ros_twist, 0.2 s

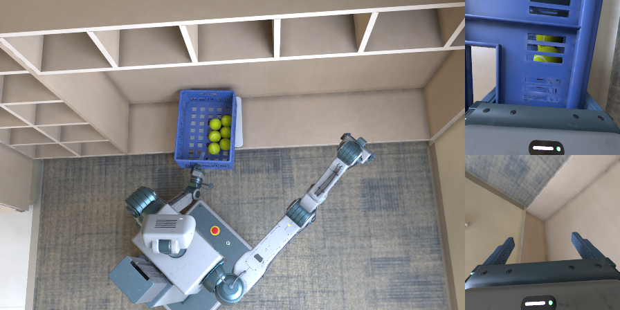R 815 -239 868, 51 0 -86, 0 100 0, 110. L 434 374 196, 90 44 0, 0 0 -100, 110. Camera 204 -339 2698, 13 23 -96, 69 -72 -8

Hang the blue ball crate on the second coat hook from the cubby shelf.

right_twist: {linear: {x: 0.000, y: 0.000, z: 0.000}, angular: {x: 0.00, y: 0.00, z: 0.00}}
right_gripper: {position: 0.110}
left_twist: {linear: {x: -0.003, y: -0.003, z: 0.000}, angular: {x: 0.00, y: 0.00, z: 0.00}}
left_gripper: {position: 0.070}
